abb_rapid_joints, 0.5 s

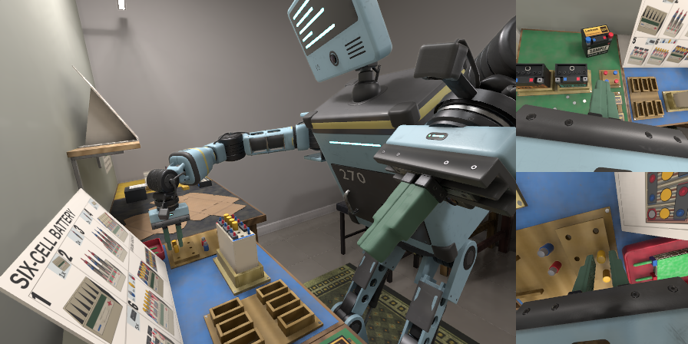R joints 115 35 -100 66 -87 79 -59, 628 -287 42, 0 0 -100, 100 1 0, 23. L joints 144 82 -96 128 80 -66 36, 496 342 284, 69 -17 -70, -24 -97 0, 0. Torso joints 406. Base. Camera 675 485 408, -41 -88 -22, -89 44 -10
T_ROB_R: MoveAbsJ [115.0,34.8,-100.0,66.1,-86.6,79.4,-59.3], vmax, fine, tool0;
T_ROB_R: g_MoveTo 23.0;
T_ROB_L: MoveAbsJ [143.6,82.3,-96.2,128.2,80.3,-65.8,36.2], vmax, fine, tool0;
T_ROB_L: g_MoveTo 0.0;
Set_torso [406.5];
Set_base [0.0,0.0,0.0];

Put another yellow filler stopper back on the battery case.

T_ROB_R: g_MoveTo 0.0;
T_ROB_L: g_MoveTo 0.5;
Set_base [0.1,0.1,0.0];
